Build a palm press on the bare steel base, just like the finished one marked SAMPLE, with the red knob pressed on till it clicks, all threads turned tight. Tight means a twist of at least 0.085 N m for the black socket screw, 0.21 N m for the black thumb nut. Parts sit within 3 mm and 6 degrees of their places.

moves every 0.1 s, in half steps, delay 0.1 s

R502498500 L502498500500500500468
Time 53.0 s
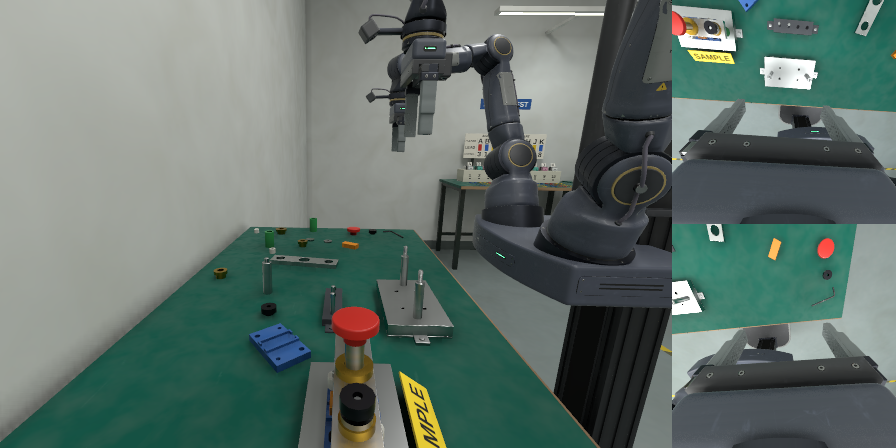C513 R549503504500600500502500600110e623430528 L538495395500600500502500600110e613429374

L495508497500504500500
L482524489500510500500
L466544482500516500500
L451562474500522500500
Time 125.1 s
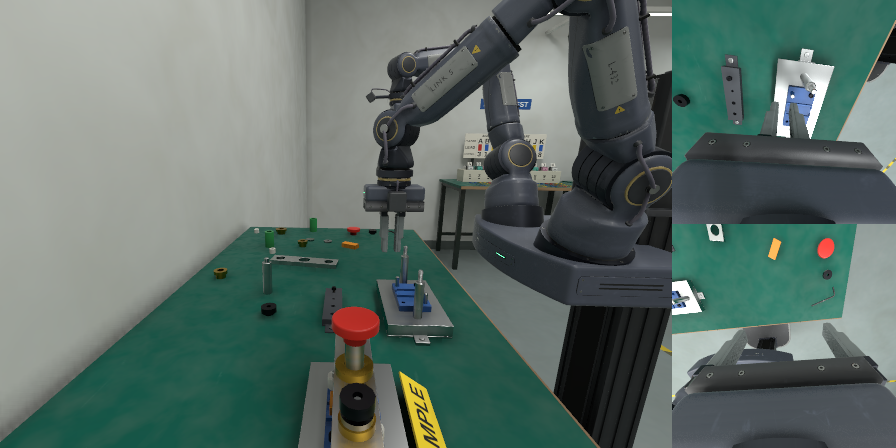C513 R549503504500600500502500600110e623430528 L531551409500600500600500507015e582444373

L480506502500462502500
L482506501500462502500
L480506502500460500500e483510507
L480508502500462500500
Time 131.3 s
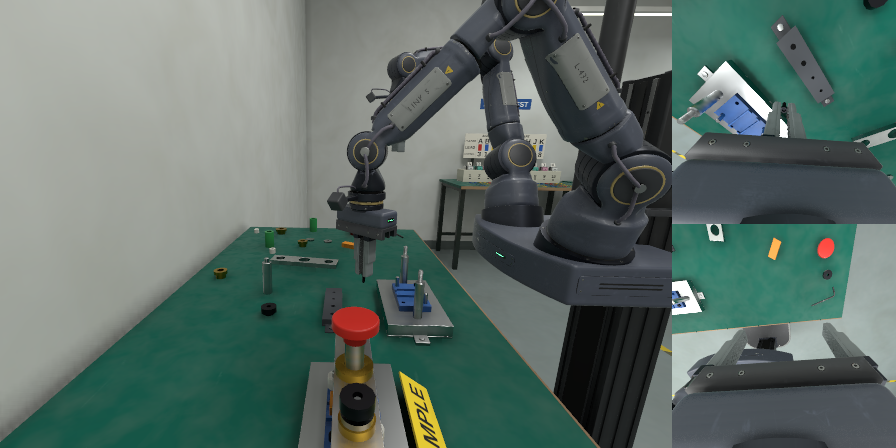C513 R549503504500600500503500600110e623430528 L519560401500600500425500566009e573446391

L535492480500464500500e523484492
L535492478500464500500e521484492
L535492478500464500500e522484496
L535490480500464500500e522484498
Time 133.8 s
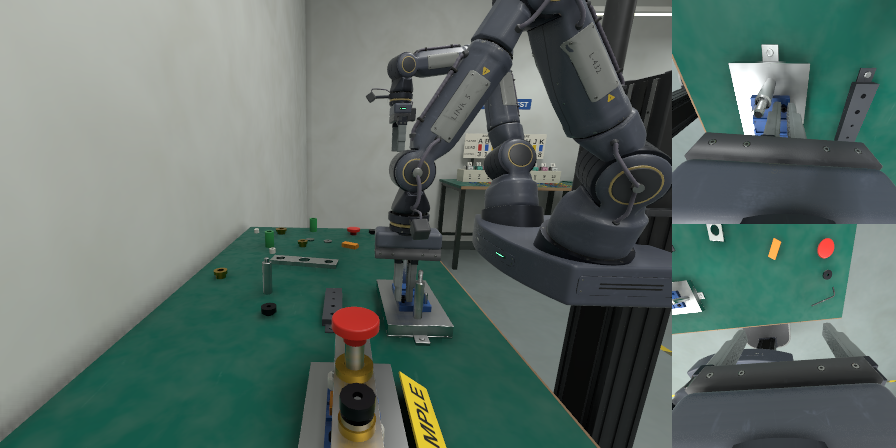C513 R549503504500600500502500600110e623430528 L536568391500600500400500509009e577442391

hold
hold
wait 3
L502498500500544500500
L502498500500588500500
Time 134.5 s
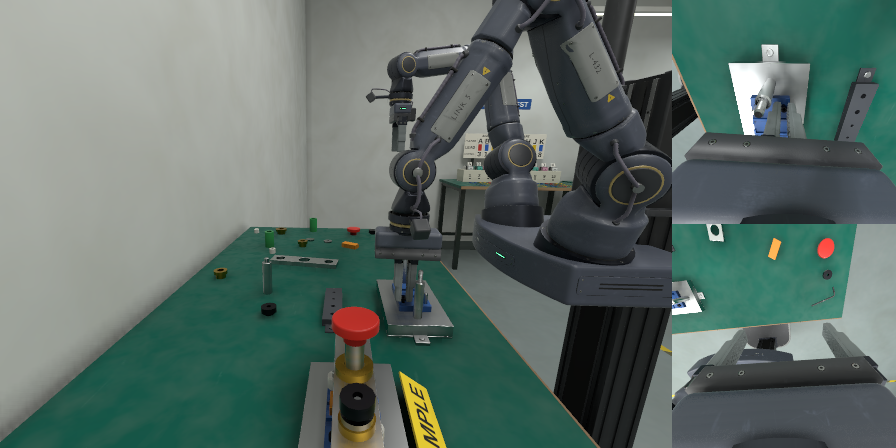C513 R549503504500600500503500600110e623430528 L536568391500600500401500512009e577442391

L502498500502606500500
L502498500502606500500
L502498500500606500500
L502498500500608500500
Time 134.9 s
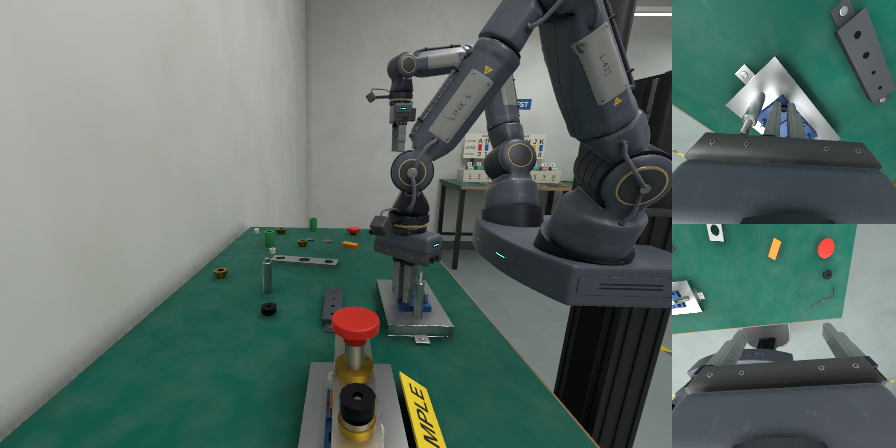C513 R549503504500600500503500600110e623430528 L536568391500600500438500578009e578443383

L502498500500608500500
L502498500500606500500
L502498500500608500500
L502498500500606500500
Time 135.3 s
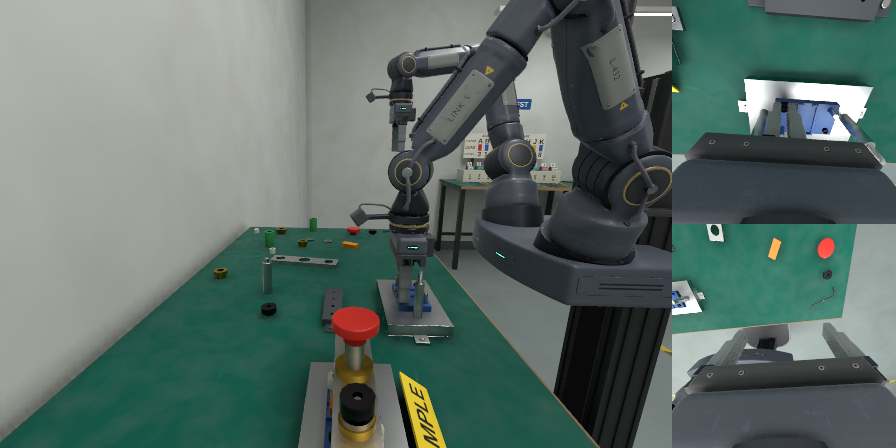C513 R549503504500600500503500600110e623430528 L536568391500600500512500599009e579445376

L502498498500608500500
L502498498500608500500
L502498498500608500500
L502498498500606500500
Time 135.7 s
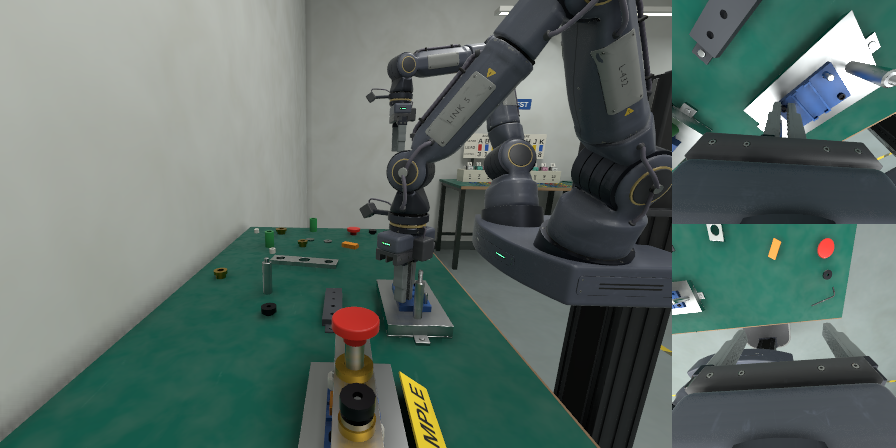C513 R549503504500600500503500600110e623430528 L536568391500600500580500560009e579448369

L502498498500606500500
L502498498500608502500
L502498498500608502500
L502498498500606500500e502520467
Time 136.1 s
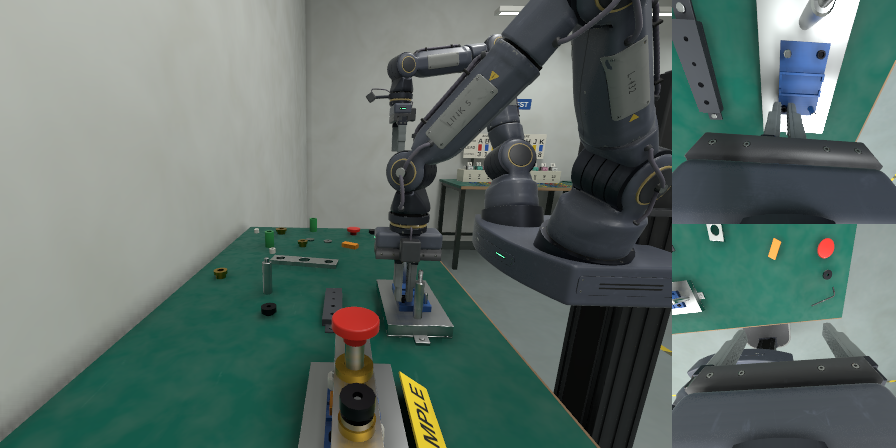C513 R549503504500600500503500600110e623430528 L536568391500600500599500485009e580450363

L502498498498606500500
L502498498500608500500
L502498498500608500500
L502498498500600502500
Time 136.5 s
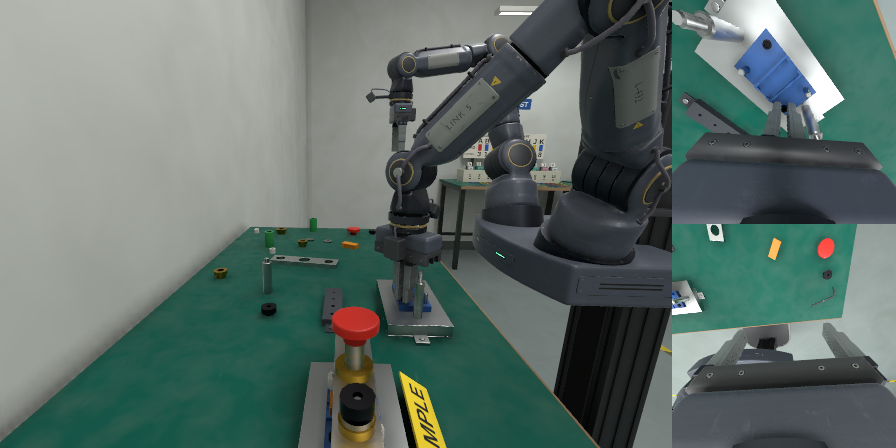C513 R549503504500600500503500600110e623430528 L536568391501600500559500419009e580454356

L502498498500564502500
hold
hold
hold
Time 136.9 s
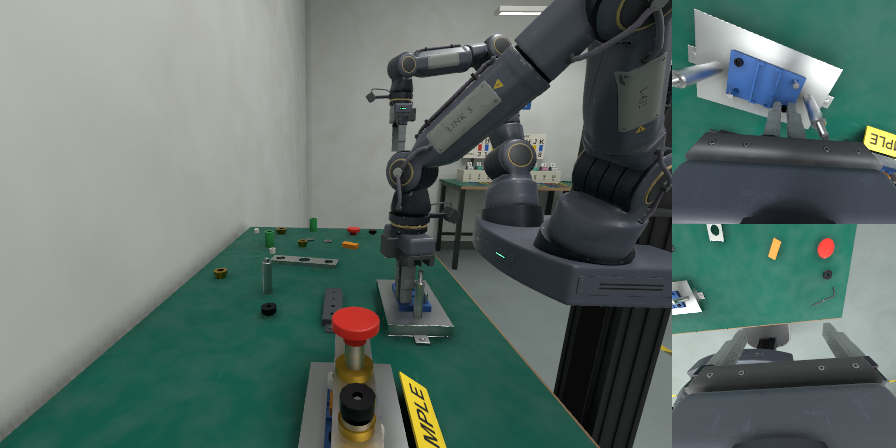C513 R549503504500600500503500600110e623430528 L536568391500600501524501403009e581457353

L502498500500500500500
hold
hold
hold
L502498500500498500510
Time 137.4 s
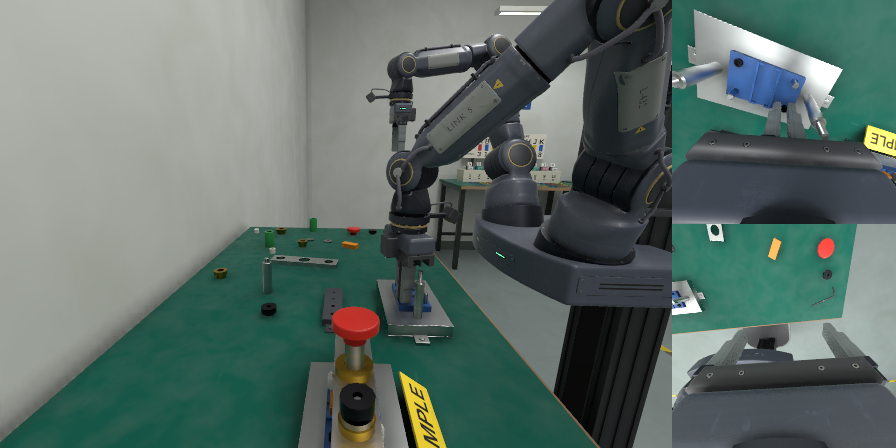C513 R549503504500600500502500600110e623430528 L536568391500600501524501403009e581457353

L502498500500498500506
hold
hold
hold
